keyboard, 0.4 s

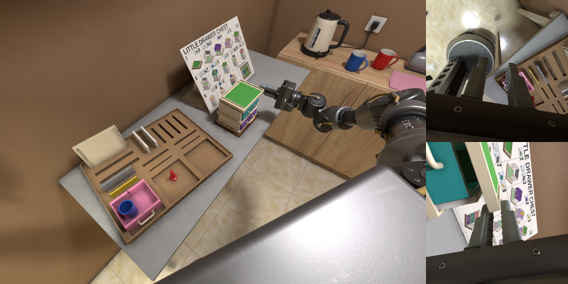R 204 496 661, -86 0 51, 0 -100 0, 12. L -496 293 79, 0 100 0, 9 0 100, 26. Base. Camera 641, 0 79 61, 100 0 0

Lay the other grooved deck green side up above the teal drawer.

R> a4 s1 k1 q1 j1 x5
